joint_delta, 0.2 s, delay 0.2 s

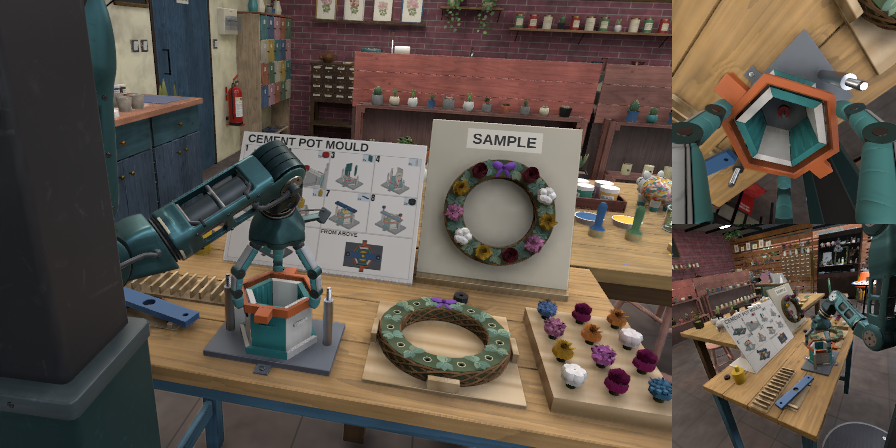R joints 48 -12 126 35 -92 128, 296 -141 109, 0 1 -100, -97 -23 0, 125, tips 0 -73 153, 61 35 153, -60 34 153. Torso joints 751. Base. Camera -412 -325 520, 92 11 -37, 14 -99 4

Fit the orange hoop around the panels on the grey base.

R500495480500520485485t500523502i471479500m530479499 B500500500
